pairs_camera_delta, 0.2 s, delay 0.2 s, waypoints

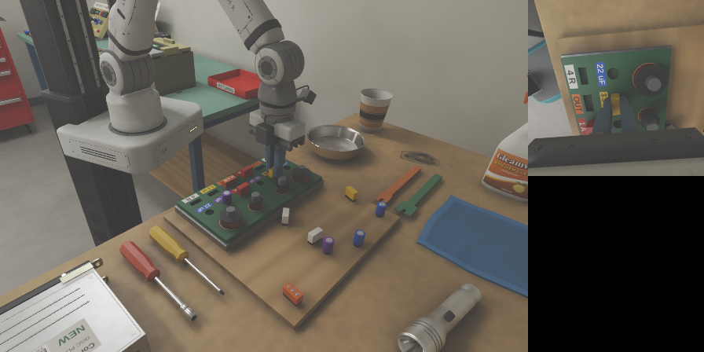R 23 -15 730, -2 83 55, 73 39 -56, 11. Camera 443, 2 -83 -55

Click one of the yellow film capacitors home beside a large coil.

rotation rx=+0.1 ry=-0.1 rz=+0.2 grip=+9
